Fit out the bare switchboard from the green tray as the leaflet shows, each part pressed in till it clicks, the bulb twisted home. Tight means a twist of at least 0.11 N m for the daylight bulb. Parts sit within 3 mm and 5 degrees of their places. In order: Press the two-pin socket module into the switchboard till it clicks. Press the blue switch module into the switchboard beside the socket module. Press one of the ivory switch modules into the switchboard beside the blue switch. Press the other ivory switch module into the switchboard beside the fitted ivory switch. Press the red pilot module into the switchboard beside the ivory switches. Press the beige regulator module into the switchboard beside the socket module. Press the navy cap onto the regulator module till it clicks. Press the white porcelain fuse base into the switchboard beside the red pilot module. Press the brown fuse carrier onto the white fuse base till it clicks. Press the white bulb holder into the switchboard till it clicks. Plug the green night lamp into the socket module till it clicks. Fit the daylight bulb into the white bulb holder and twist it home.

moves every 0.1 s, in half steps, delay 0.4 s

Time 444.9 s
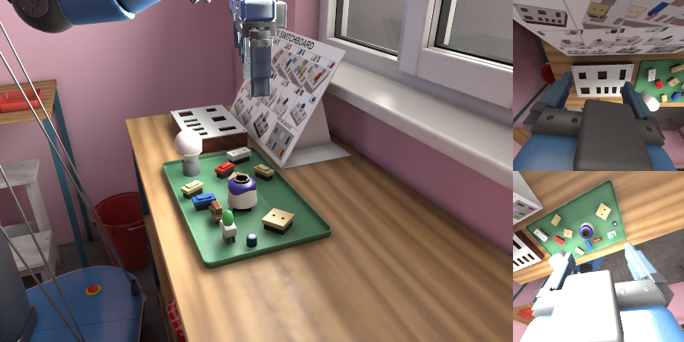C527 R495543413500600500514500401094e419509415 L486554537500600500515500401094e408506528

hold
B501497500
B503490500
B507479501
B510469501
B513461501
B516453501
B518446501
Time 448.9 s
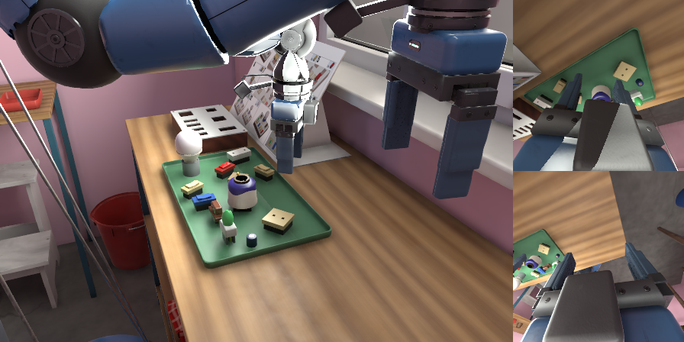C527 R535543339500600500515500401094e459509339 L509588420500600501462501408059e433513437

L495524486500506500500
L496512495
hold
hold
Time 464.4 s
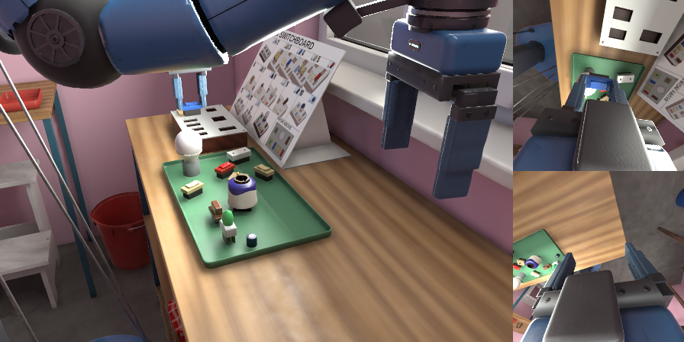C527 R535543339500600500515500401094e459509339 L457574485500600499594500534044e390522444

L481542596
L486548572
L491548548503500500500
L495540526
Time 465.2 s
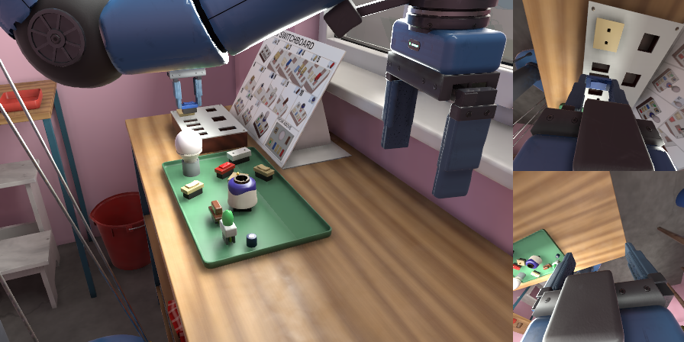C527 R535543339500600500515500401094e459509339 L449590524500600499594500535044e403521460

hold
hold
L500502500
L500506500502500501500
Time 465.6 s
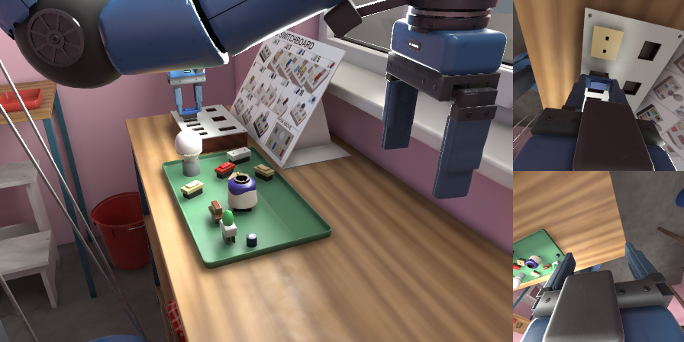C527 R535543339500600500515500401094e459509339 L449593525500600500594500535044e403521460

L500508500
L500510500
L500510500
L500510500
L498512499
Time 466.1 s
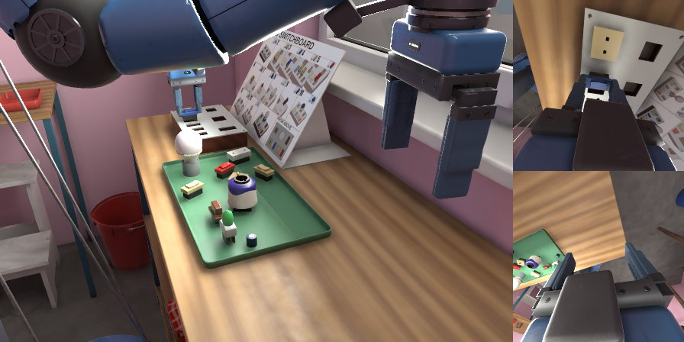C527 R535543339500600500515500401094e459509339 L449594525499600500594500535044e404521460

L500512500
L500514500
L500514500
L498516499
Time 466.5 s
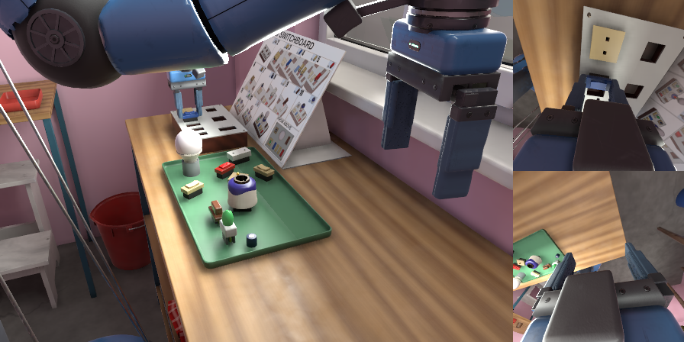C527 R535543339500600500515500401094e459509339 L449596525500600501594500535044e404521460

L498520499
L498522499
L498520499
L498526499
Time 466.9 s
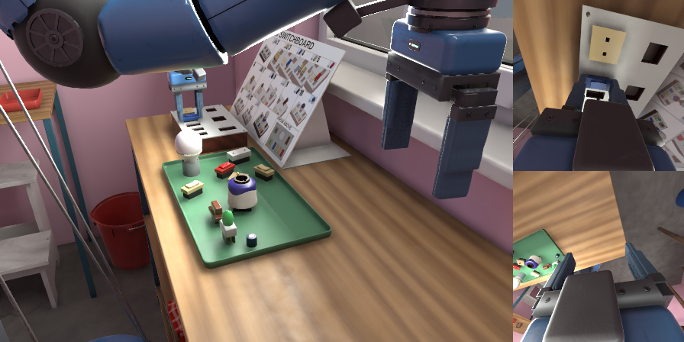C527 R535543339500600500515500401094e459509339 L449597525500600501594500535044e404520461

L500502503
L500502500
hold
hold
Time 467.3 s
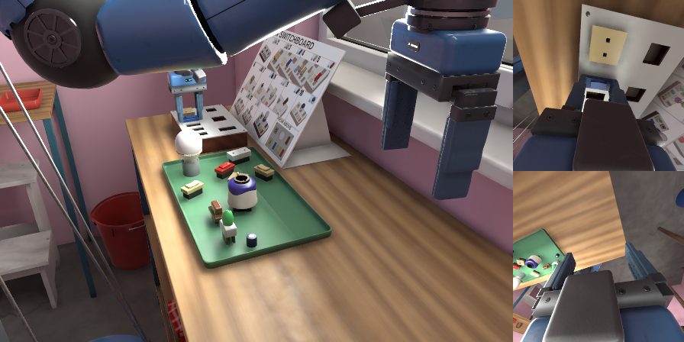C527 R534543338500600500515500401094e459509339 L449598525500600501594500535044e405520462

hold
hold
L500498500
L500496500
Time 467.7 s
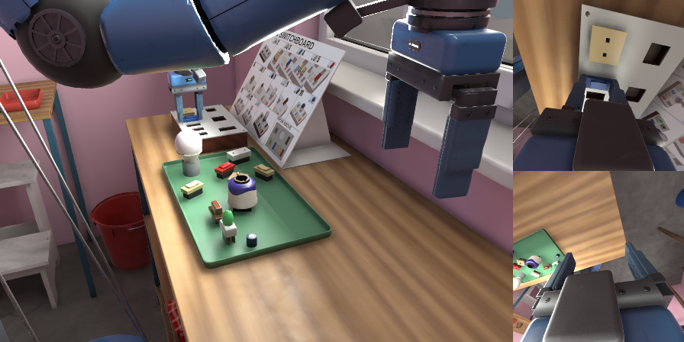C527 R535543339500600500515500401094e459509339 L449598525499600500594501535044e404521461

hold
hold
hold
L500496500500500500512
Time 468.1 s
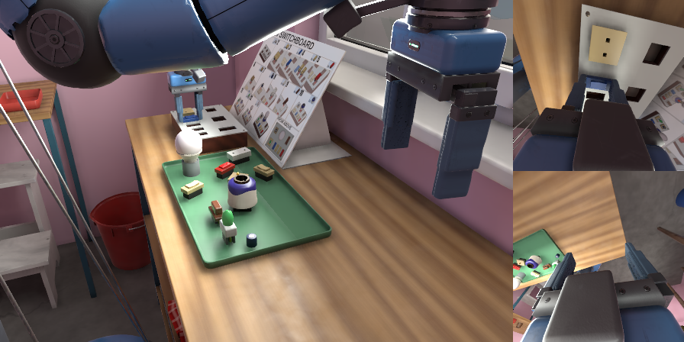C527 R535543339500600500515500401094e459509339 L449598525499600500594500535044e404521461

hold
hold
hold
hold
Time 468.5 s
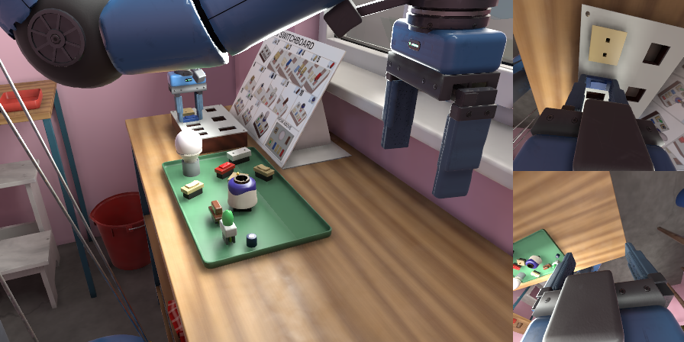C527 R535543339500600500515500401094e459509339 L449598525499600500594500535044e404521461

hold
L498492499500502500500
L500478497
L513472480500510500503
L536474452500524500500
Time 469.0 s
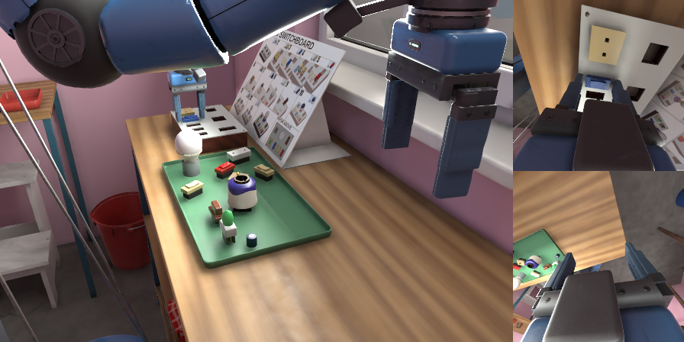C527 R535543339500600500515500401094e459509339 L449598525500600500594500535056e404521461

L553480427500536500500
L563488410500542500500
L569492405498546499500
L571496403498548499500
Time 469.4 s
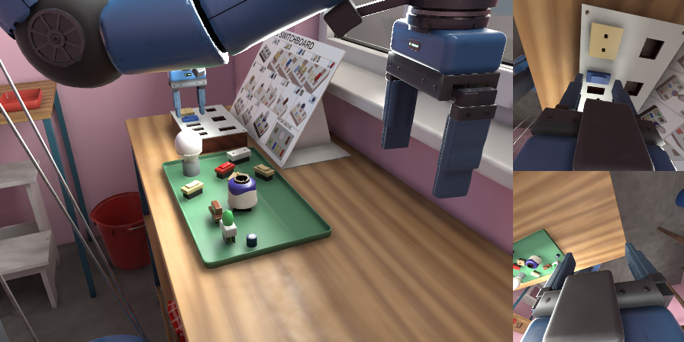C527 R535543339500600500515500401094e459509339 L451593521500600501596500529056e403521458

L571500403498548499500
L571500403498548499500
L571502403498548499500
L571504403498548499500
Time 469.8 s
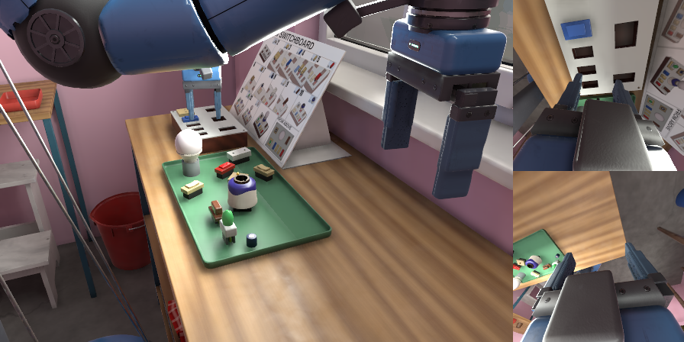C527 R535543339500600500515500401094e459509339 L466590502500600501600500496059e403522452

L569508405498546499500
L568512406498544499500
L561518419498540499500
L548524436498532499500
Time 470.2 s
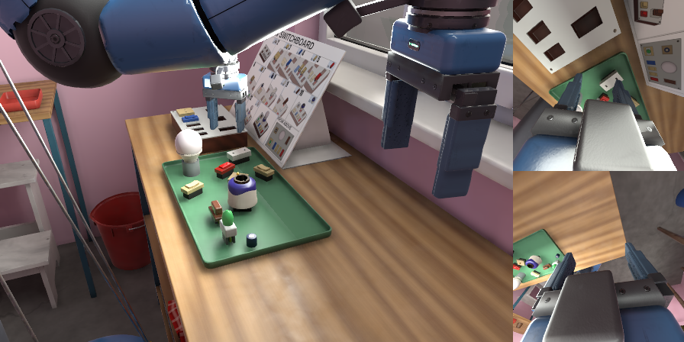C527 R535543339500600500515500401094e459509339 L481591480500600501592500460059e408521451

L534526455498522499500
L518524476498512499500
L506518489498506499500
hold
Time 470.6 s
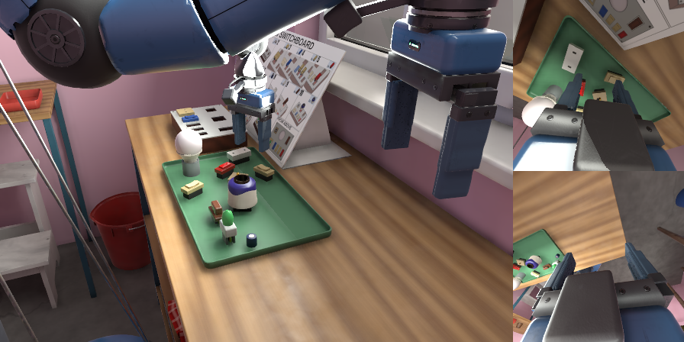C527 R535543339500600500515500401094e459509339 L495594461500600501575500433059e419519449

L500500500
hold
L500500500
L500506500
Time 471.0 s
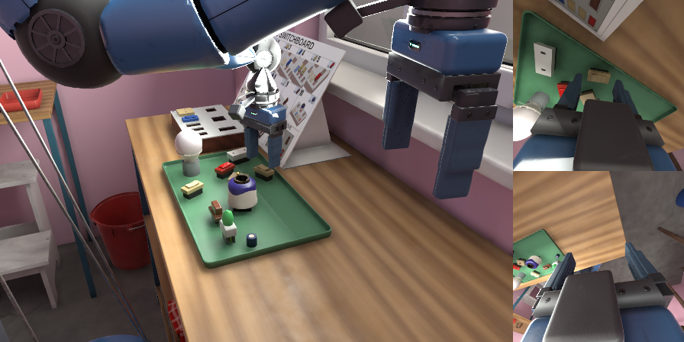C527 R535543339500600500515500401094e459509339 L499599456501600500568500427059e422518449

L502516501
L500522503
L500520503
L500514500
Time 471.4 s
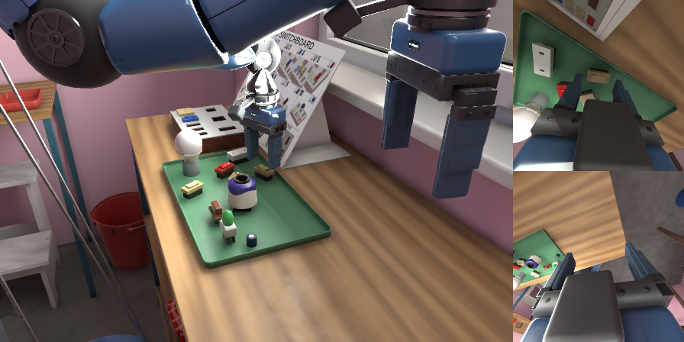C527 R535543339500600500515500401094e459509339 L499599456501600500568499427059e422518449

L500508500
L500504500500500500460
L500502500500500500460
L500500500500500500460
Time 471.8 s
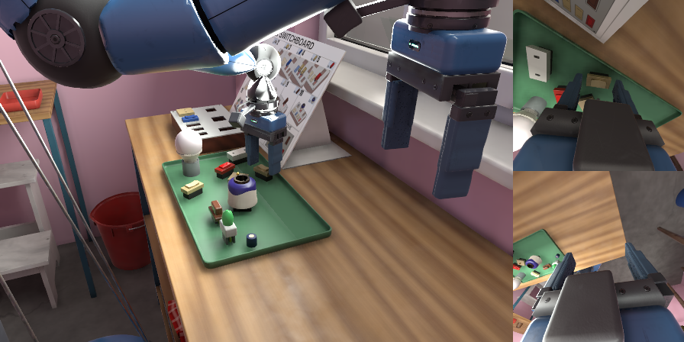C527 R535543339500600500515500401094e459509339 L499604456501600500568499427059e424517449

L500500500500500500460
L500500500500500500490
L500498500500500500490
L500498500500500500490
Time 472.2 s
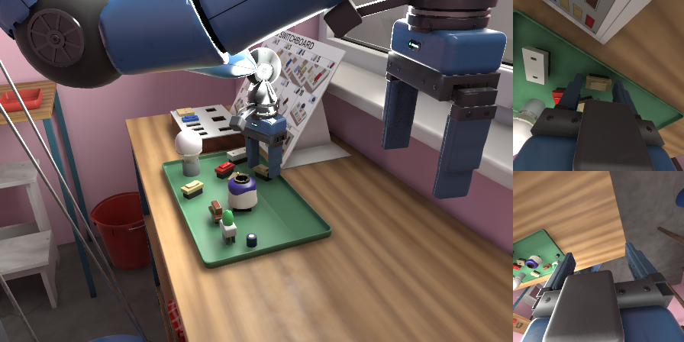C527 R535543339500600500515500401094e459509339 L499605456501600500568499427044e424517449

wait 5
L496484502500502500500
L490468510500510500500
L473462532500530500500
L455460556500552500500
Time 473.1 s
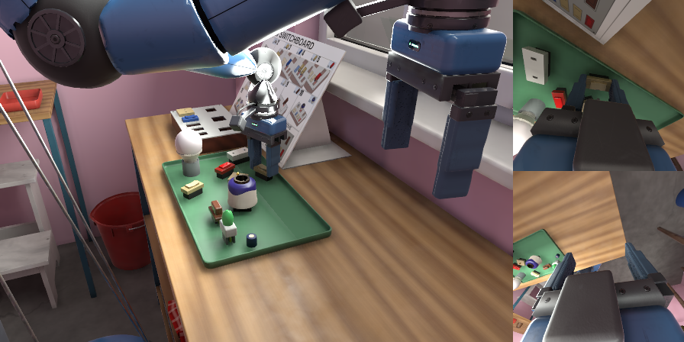C527 R535543339500600500515500401094e459509339 L499604456501600500568499427044e424517449

L443464572500566500500
L437472580502574501500
L435478583502578501500
L435480583502578501500
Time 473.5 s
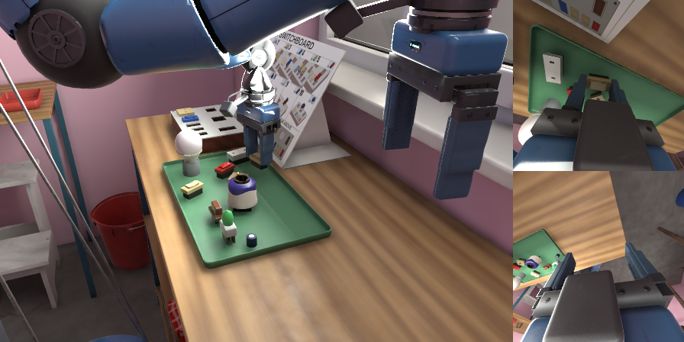C527 R535543339500600500515500401094e459509339 L494596463501600499550499414044e416519450

L436484582502576501500
L436486582502578501500
L435488583502578501500
L435490583502576501500
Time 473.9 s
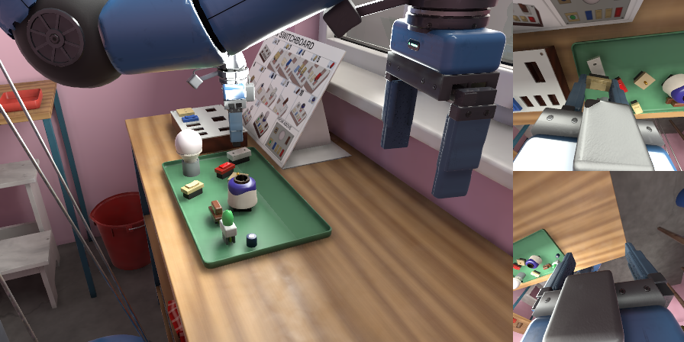C527 R535543339500600500515500401094e459509339 L479591481501600499495499400044e406521451

L436494582502576501500
L439500577502574501500
L447510567502564501500
L459518554502550501500
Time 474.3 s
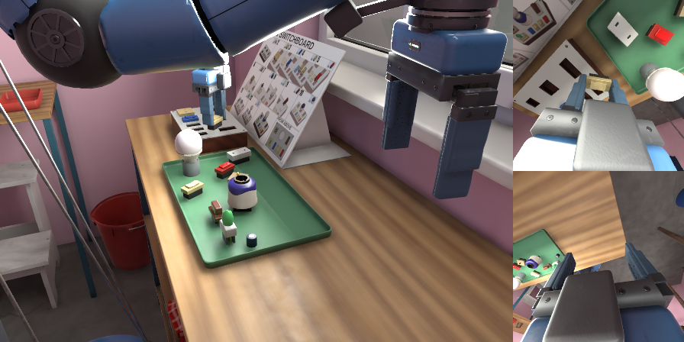C527 R535543339500600500515500401094e459509339 L465588499501600499440499420044e401522452

L474520535502532501500
L486520519500516500500
L494514508500508500500
hold
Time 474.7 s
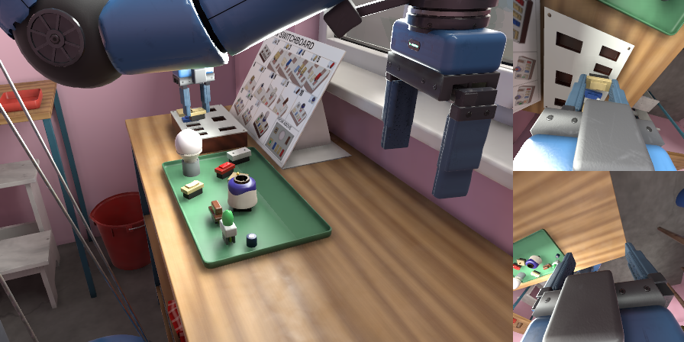C527 R535543339500600500515500401094e459509339 L454590514500600499410500457044e401522455

hold
hold
L498502499
L498504499501498498500
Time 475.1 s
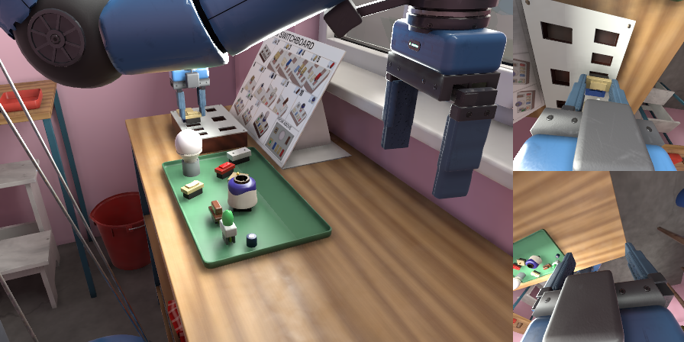C527 R535543339500600500515500401094e459509339 L452593516500600499407499465044e402521456

L499506502
L499508502
L500510500
L500512500
L500510500
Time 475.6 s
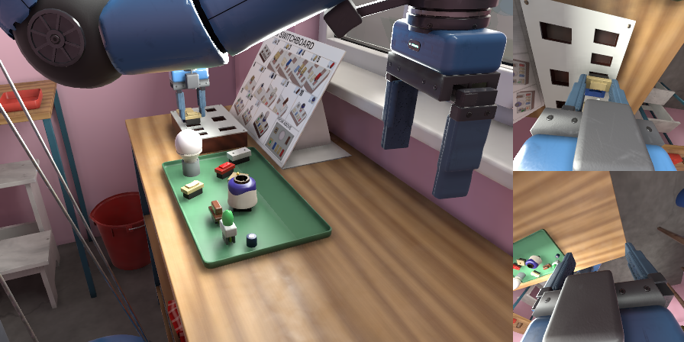C527 R535543339500600500515500401094e459509339 L452593516500600500407500464044e402522455

L500510500
L500514500
L500516500
L500514500
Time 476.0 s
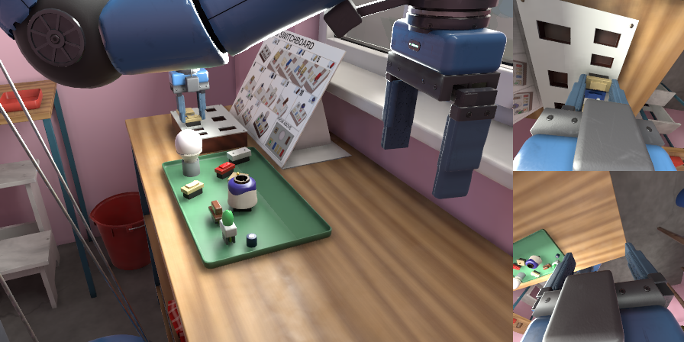C527 R535543339500600500515500401094e459509339 L452596516500600500407500464044e402521456

L498516499
L498520499
L498524499
L500522500
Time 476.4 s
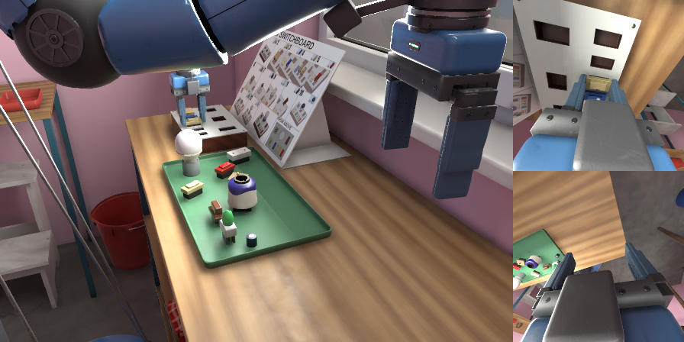C527 R535543339500600500515500401094e459509339 L452597516500600500407500464044e402521456

L500502503
L499502502
L500502500
hold
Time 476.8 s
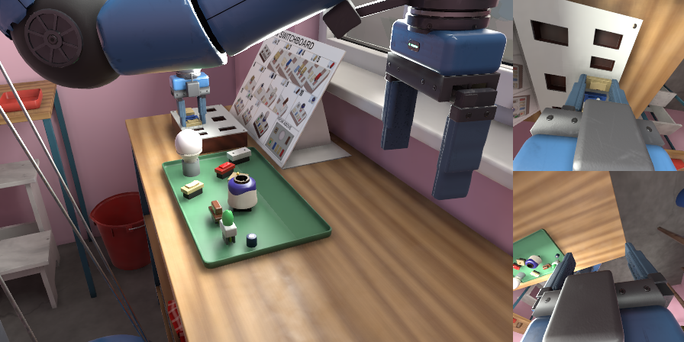C527 R534543339500600500515500401094e459509339 L452598516500600500407500464044e403521457

hold
hold
L500498500
L500496500
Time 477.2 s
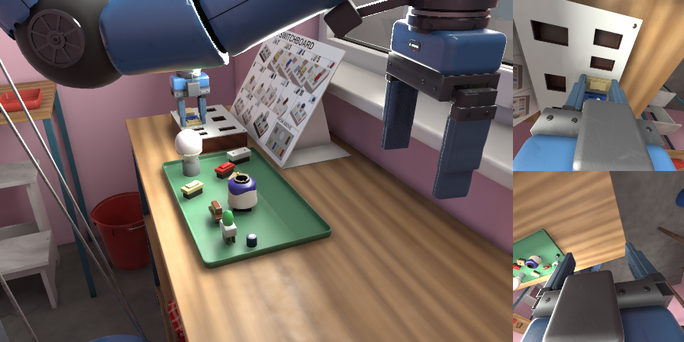C527 R535543339500600500515500401094e459509339 L452598516500600499407500464044e402521456

hold
hold
hold
L500496500500500500512
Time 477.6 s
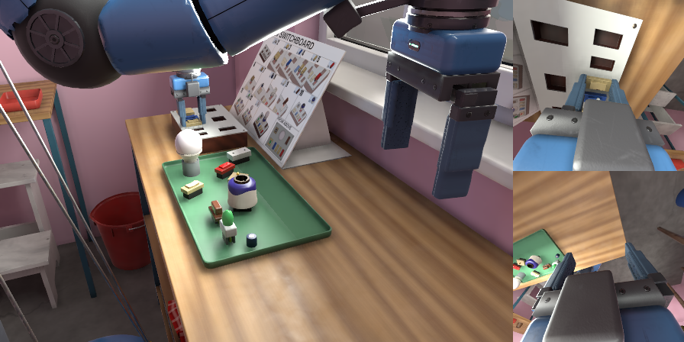C527 R535543339500600500515500401094e459509339 L452598516500600500407500464044e402521456

hold
hold
hold
hold
